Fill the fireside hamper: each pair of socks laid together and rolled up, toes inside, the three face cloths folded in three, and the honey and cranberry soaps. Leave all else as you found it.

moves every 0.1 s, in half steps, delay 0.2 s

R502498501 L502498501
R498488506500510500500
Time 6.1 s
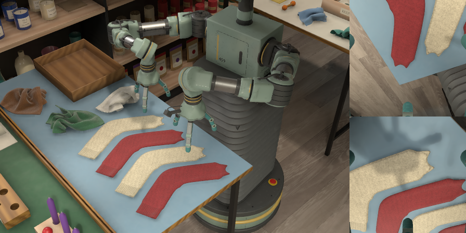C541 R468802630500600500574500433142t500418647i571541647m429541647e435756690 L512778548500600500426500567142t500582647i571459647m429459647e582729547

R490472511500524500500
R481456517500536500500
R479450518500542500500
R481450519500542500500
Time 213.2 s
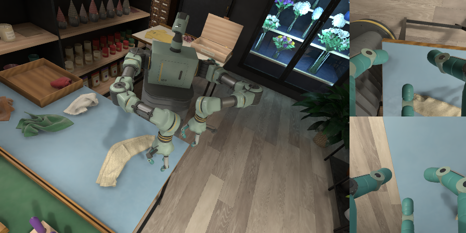C541 R524684370504599487460514591050t500467647i529516647m471517647e469637424 L564687416500600500515500401059t500538646i533481647m467481646e626620448

R483504543504528498500t500503499i497498499m504497499 L491486477509500520500t500510500i509495500m491495500
R478506557506538499500t500510497i489494496m512493496 L490482465511500527500t500518500i516491500m484491500
R479506560506540499500t500503499i497499499m503498499 L488480464510502529500t500524500i521488500m479488500
R479504560508540499500t500507498i491495497m509495497 L487480466510502529500t500527500i523486500m476486500
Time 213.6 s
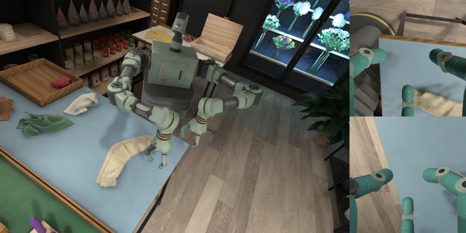C541 R522685375503599488470513595045t500470646i527515646m474515647e466638424 L563686413492600504515505401070t500544647i537479647m463479646e627622448

R479506560507540498500t500497502i503502503m496503502 L487482466511502530500t500527500i524486500m476486500
R477504559507540498500i503502502 L487482466511500530500t500517500i517490499
R477506559507540498500e471508504 L487482466511500530500
R477506559508540499500 L487482466510500529500t500503500
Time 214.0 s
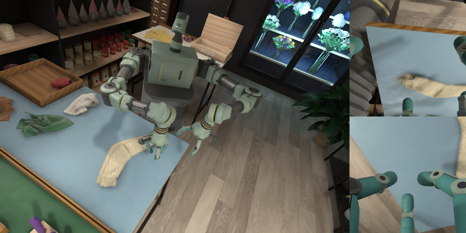C541 R518686385501600491495509599034t500474646i522513645m479512645e459640425 L560683407474596511512514402137t500577647i566462648m434462647e628626448

R479506560508540499500t500499500 L487482466511502527500
R479506560508540499500 L487482466513502529500t500501500
R478506557506540499500e470510509 L487484466513502529500
R478506557506540499500 L486484467511500530500t500499500
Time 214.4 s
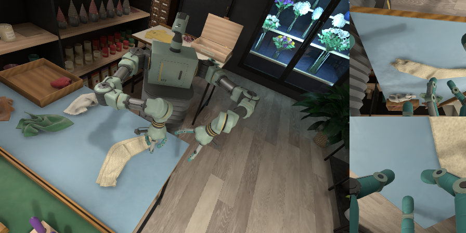C541 R514688396500600495520504598041t500471647i525514646m475515647e452643427 L557679400457589518508523403142t500583647i571459647m429459647e626630446

R478504555506536499500 L486484470510500529500
R485502540506526499500 L491488480
hold
hold
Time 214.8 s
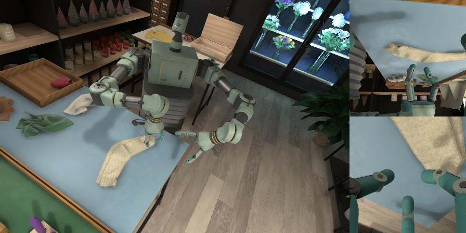C541 R511689406500600499543501590041t500471647i525514646m475515647e446645428 L555677394442578525502532405142t500582647i571459647m429459647e622634443

R500498503 L499496504500500500500
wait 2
L500498503
hold
R502500501
hold
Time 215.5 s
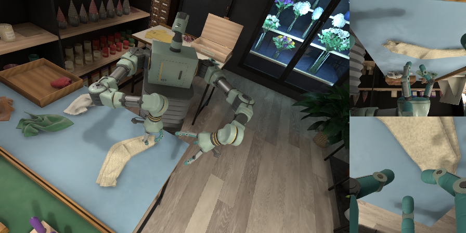C541 R510689407500600500546500589041t500471647i525514646m475515647e445646429 L554676393441577525502532405142t500582647i571459647m429459647e620634442

hold
hold
R505508522500514500500
R512518541500528500500
R518526559500540500500e507528501
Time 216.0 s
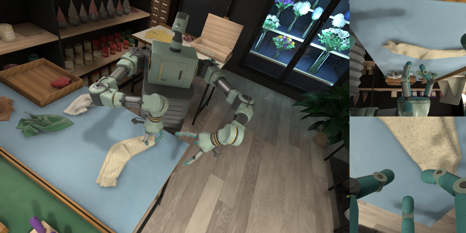C541 R510690407500600500546500589041t500471647i525515646m475515647e445646429 L554676393441577525502532405142t500582647i571459647m429459647e620634442

R520526561500542500500e507524501
R518526559500542500500e507520501
R518528559501540498500e512530502
R518528559501542498500e512528502
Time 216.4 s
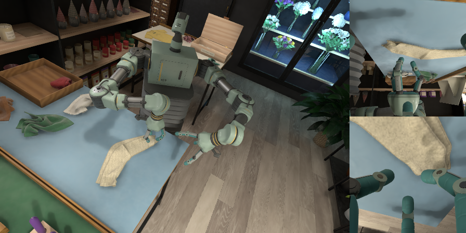C541 R513694415500600500563500577042t500471647i525515646m475515647e446650429 L554676393441577525502532405142t500582647i571459647m429459647e620635442

R518526557501540498500e514528501
R512516539500528500500e508512499
Re506508499
hold
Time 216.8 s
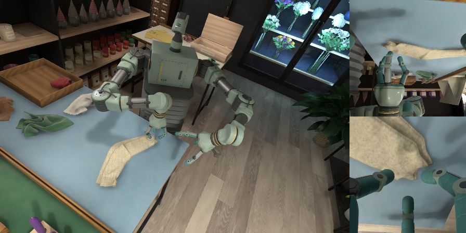C541 R517699426501600500581500559042t500471647i525515646m475515647e448655429 L554676393441577525502532405142t500582647i571459647m429459647e620634442

R499496502
hold
R497498503
R497506503499500502500
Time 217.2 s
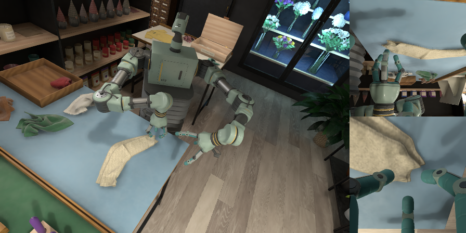C541 R517700428500600500584500554042t500471647i525515646m475515647e449656429 L554676393441577525502532405142t500582647i571459647m429459647e620635442

R496516505497500503500
R498522506498500506500
R498522506496500507500e507498498
R496522505495500506500e507494498
R496522505495500506500e503490497
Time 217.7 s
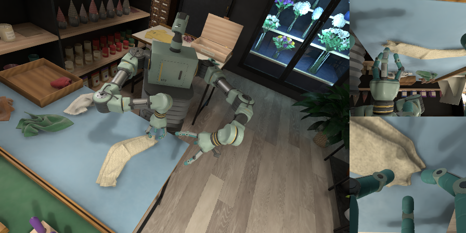C541 R517703428499600499584502554042t500471647i525515646m475515647e449657429 L554676393441577525502532405142t500582647i571459647m429459647e620635442

R495522506495500506500e504500498
R496520505
R496512505497500503500
hold
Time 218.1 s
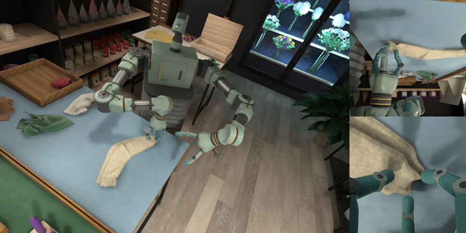C541 R516708429494600496584507554042t500471647i525515646m475515647e450655429 L554676393441577525502532405142t500582647i571459647m429459647e620635442

hold
R500498503
hold
hold
R499500502
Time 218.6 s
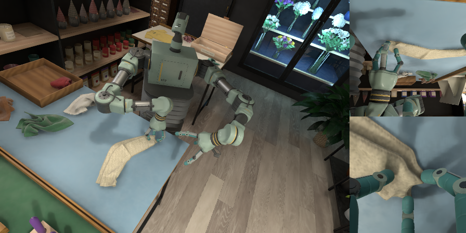C541 R516709429493600495584508554042t500471647i525515646m475515647e450656429 L554676393441577525502532405142t500582647i571459647m429459647e620635442

R499502502
R499504502
R499504502
R499506502
R499504502m499500500
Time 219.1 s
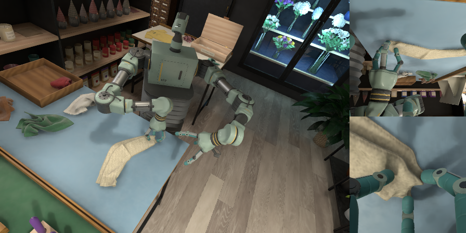C541 R516710429493600495584508554041t500471647i525515646m475514647e450657429 L554676393441577525502532405142t500582647i571459647m429459647e620635442

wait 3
Rt500503500i498499501m501500501
Rt500506498i494497498m505497499
Rt500512495i486492494m513493495
Rt500516493i481489490m519489491
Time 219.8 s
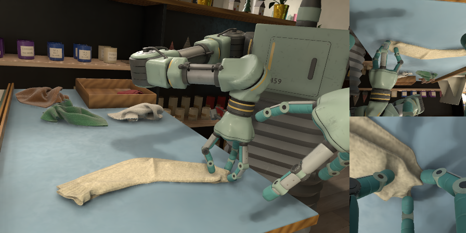C516 R537573402492600500600508495039t500472647i524514646m476514646e483520440 L547539350467577555446532422142t500582647i571459647m429459647e629497352

Rt500511496i487492494m513492494
Rt500504500i496498499m504498499
R502500502t500498502i502502503m498502503
R500502502t500497503i504503504m496502504
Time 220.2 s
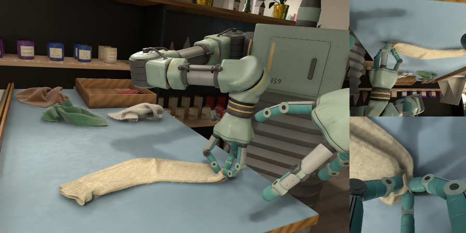C516 R536574402492600500600508495008t500486642i509505640m490505640e483520440 L547539350467577555446532422142t500582647i571459647m429459647e629497352

R500504502i504502503m496502503
R500504502t500498502i504502502m496502502
Rt500497502i503502502m496502502
Ri503502502
Rt500496502i503502502m496502502
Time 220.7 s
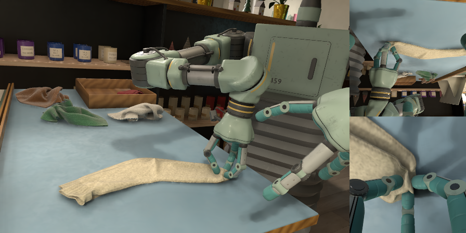C516 R537574402491600500600509495014t500484644i513507644m487508643e483520440 L547539350466577555446532422142t500582647i571459647m429459647e629497352

R500504502t500496502i504502502m495502502
R500502502t500496503i504502503m496502503
Rt500498501i501500501m499500501
Rt500503499i495498498m504498499
Rt500505498i493496497m507496497
Rt500505498i493496497m507496497
Rt500509496i489494494m511493494
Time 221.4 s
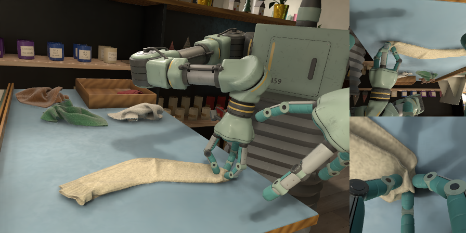C516 R537574402491600500600509495015t500484645i513507644m486508644e483520440 L547539350467577555446532422142t500582647i571459647m429459647e629497352

Rt500511496i488493493m512493493
Rt500510496i488494493m512493493
Ri487494493
R500504502t500510496i487493493
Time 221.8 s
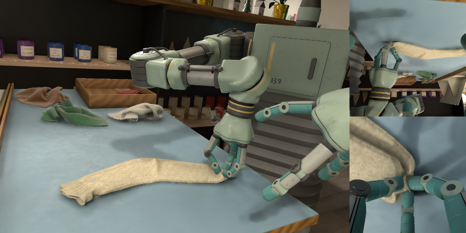C516 R536574402491600500599509495005t500488643i509504642m491505642e483520440 L547539350467577555446532422142t500582647i571459647m429459647e629497352

Rm512494493
hold
R502502502t500510495i486493492m513493493
Ri486492492
hold
Rt500511495m513493492
Ri485492491
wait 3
R500488502501498490500
R498480502499498480500
R496472504500500474500m514493492
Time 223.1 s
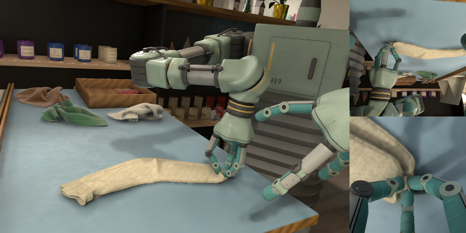C516 R536574402491600500599509495004t500489644i509505644m492504643e483520440 L547539350467577555446532422142t500582647i571459647m429459647e629497352

R494470504498500472500t500511494
R492472503498500470500
R490478501498500468500i484492490m514493491
R490484503498500466500t500512494
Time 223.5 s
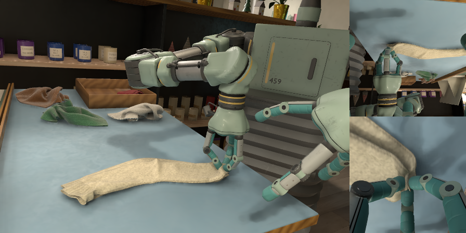C516 R536569402507600500600493496004t500489644i509505644m492504643e479522445 L547539350467577555446532422142t500582647i571459647m429459647e629497352

R490486501498500466500
R490486503498500466500
R490486501498500466500i484491490m514492491
R490486503499500464500
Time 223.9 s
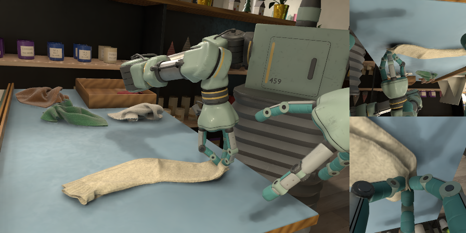C516 R535566402528596499596472496004t500490644i509505644m492504643e475527454 L547539350467577555446532422142t500582647i571459647m429459647e629497352

R490486501498500466500
R488490503498500466500
R486496501498500468500
R486500503498502470500
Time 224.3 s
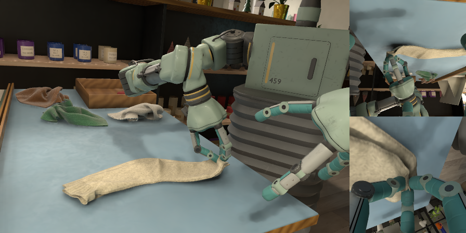C516 R533564402548588498587452496004t500490645i509505644m492504643e473532462 L547539350467577555446532422142t500582647i571459647m429459647e629497352

R486500503498500470500
R486500503498500470500
R486500501498500470500
R486500501498500470500
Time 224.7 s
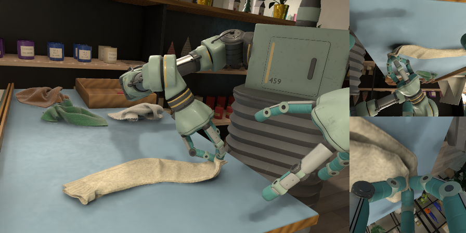C516 R531564402565576497576435497003t500490645i509505644m492504643e473537468 L547539350467577555446532422142t500582647i571459647m429459647e629497352

R486500501498500470500
R482502503498500470500
R478504502500500468500
R474506504500500468500
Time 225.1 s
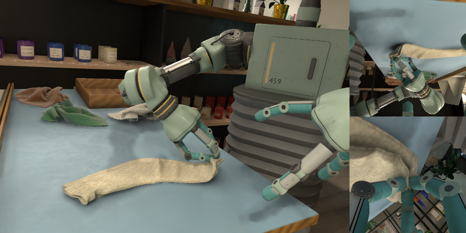C516 R528564402578562497562422498003t500490645i509505644m492504643e473541472 L547539350467577555446532422142t500582647i571459647m429459647e629497352

R474506502498500470500
R484506503497500480500
R494502502499502490500
hold
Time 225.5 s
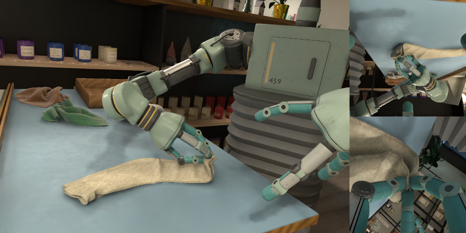C516 R524564402588548496548412498003t500490644i509505645m492504643e474544475 L547539350467577555446532422142t500582647i571459647m429459647e629497352

R502496502
hold
hold
R498498502500498502500
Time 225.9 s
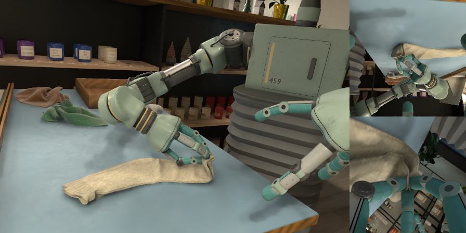C516 R523565402590544495544410498003t500490644i509505645m492504643e475545475 L547539350467577555446532422142t500582647i571459647m429459647e629497352

R494498502500498504500
R490496501
R490496501502500504500
R488496501502500504500
R488496501502500506500
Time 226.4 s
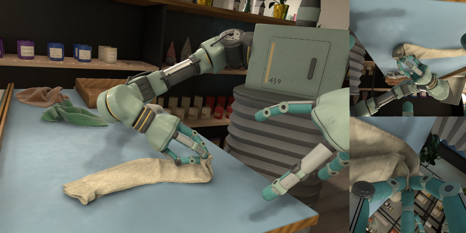C516 R522565402589545496545411498003t500490644i509505645m492504643e474544475 L547539350467577555446532422142t500582647i571459647m429459647e629497352

R488496503500500506500
R490496503500500506500
R490496503
R488496501500500504500
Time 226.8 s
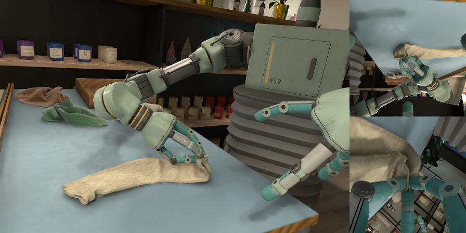C516 R519565402588548497548412497003t500490644i509505645m492504643e473542475 L547539350467577555446532422142t500582647i571459647m429459647e629497352

R488498501499500508500
R490500501501500512500
R492502501501500514500
R492502501501500514500
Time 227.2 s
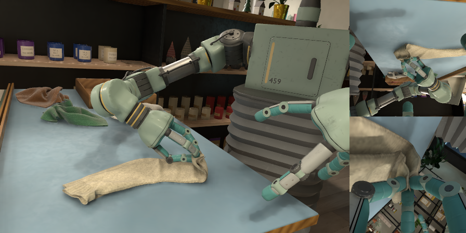C516 R516565403586550496550414498003t500490644i509505645m492504643e472540475 L547539350467577555446532422142t500582647i571459647m429459647e629497352

R490504501499500514500
R492504503501500514500
R492504503501500516500
R492502501501500516500
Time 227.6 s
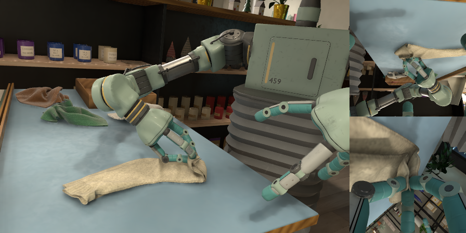C516 R514566403582558497558418497003t500490644i509505645m492504643e471538475 L547539350467577555446532422142t500582647i571459647m429459647e629497352

R492502501499500514500
R492504501501500516500
R494504502501500518500
R496502502500500522500
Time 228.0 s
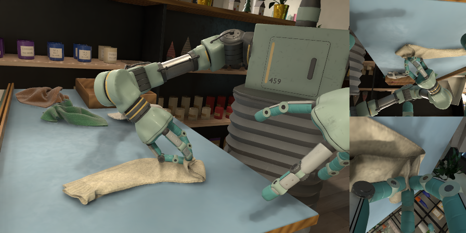C516 R512567403576565497565424497003t500490645i509505645m492504643e470536475 L547539350467577555446532422142t500582647i571459647m429459647e629497352

R496502502500500522500
R498504502500500522500
R496504502500500522500
R498502502501500518500
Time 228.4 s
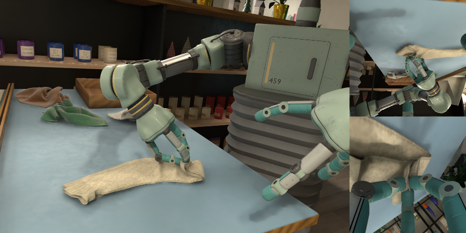C516 R511568403568573497573432497003t500490645i509505645m492504643e469534475 L547539350467577555446532422142t500582647i571459647m429459647e629497352

hold
hold
R502498500
hold
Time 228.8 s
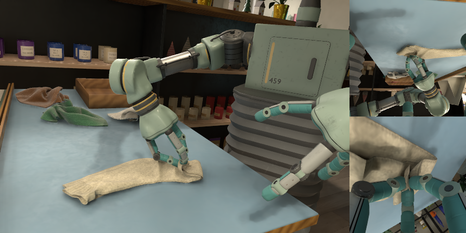C516 R509570403558581498581442496003t500490645i509505644m492504643e469532474 L547539350467577555446532422142t500582647i571459647m429459647e629497352

hold
R502498502499500508500t500510495i486492491m512493493
R500496502500500522500t500502498i495498497m503498498
R498496502502500532500t500494501i504503501m494503502
R498496502501502538500t500494502i505503502m494504503
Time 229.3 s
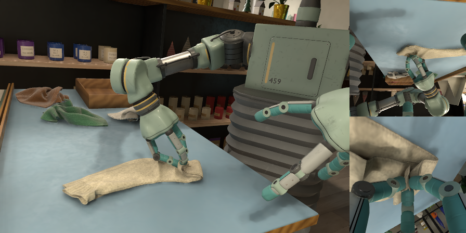C516 R509570403556583498582444496004t500490645i509505645m492504644e469531474 L547539350467577555446532422142t500582647i571459647m429459647e629497352

R500498502501502536500t500486502i513508502m487508503
R502498502501500536500t500489501i510506502
R502498500502500534500t500493500m493504500
R502498500502500534500t500499500i501501500m499501500
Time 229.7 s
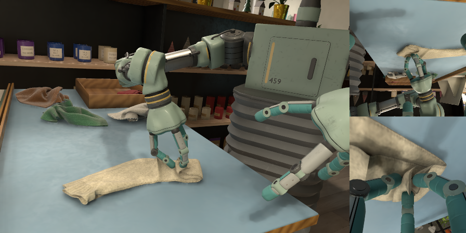C516 R508570403536593498593463495024t500479647i517510646m483510646e468527472 L547539350467577555446532422142t500582647i571459647m429459647e629497352

R502498502502500534500t500496500i505503500m495503500
R504496502501500536500
R504494500501500538500t500496500m496502500
R504494500501500538500m498501500
